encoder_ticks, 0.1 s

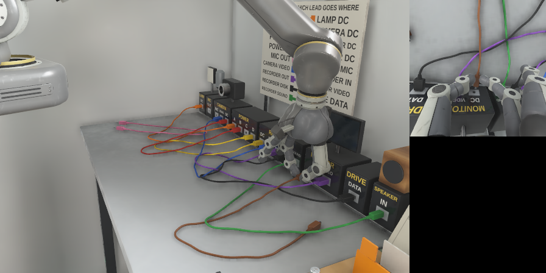R joints 22 62 -35 83 -109 -63 38, 551 -402 908, 13 13 -98, 15 98 15, 7, tips 0 -17 175, 30 99 175, 0 13 177, -30 99 175. Torso joints 879. Base. Camera -112 -824 1267, 62 71 -34, 75 -66 0
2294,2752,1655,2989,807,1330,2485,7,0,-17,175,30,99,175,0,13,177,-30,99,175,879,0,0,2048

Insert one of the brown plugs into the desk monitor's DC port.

2278,2753,1644,2992,801,1343,2496,0,0,-2,169,30,99,175,0,-10,166,-30,99,175,879,0,0,2048
